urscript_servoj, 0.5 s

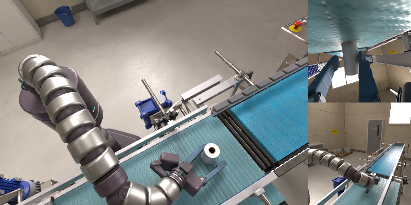R joints 20 29 9 7 62 30 -117, 760 -66 55, 38 82 -42, -90 43 1, 76. Torso joints 403. Camera 714 -309 774, -26 48 -84, 95 31 -12
servoj([0.3406, 0.5145, 0.1513, 0.1150, 1.0878, 0.5204, -2.0375])
rq_move(88)
set_torso([0.403])

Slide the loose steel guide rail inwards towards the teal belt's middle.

servoj([0.2289, 0.3844, 0.2185, 0.2089, 0.8001, 0.4508, -1.9293])
rq_move(93)
set_torso([0.402])
